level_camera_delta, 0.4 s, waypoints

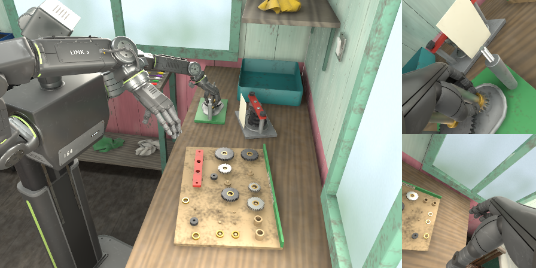R -99 466 700, 0 100 0, 89 0 -46, 81, tips 13 -10 103, 18 89 104, 3 90 105, -11 90 102, -24 88 86. L 57 820 1427, 0 100 0, -99 0 14, 13, tips 12 -25 103, 19 -50 104, 5 -52 104, -8 -35 49, -18 -34 44. Base. Camera 883, 0 57 82, 100 0 0

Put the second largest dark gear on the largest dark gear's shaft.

R500500499500500500500 L499446499500500500534t501518501i501480501m500480501r500500502l500501504 B500500500
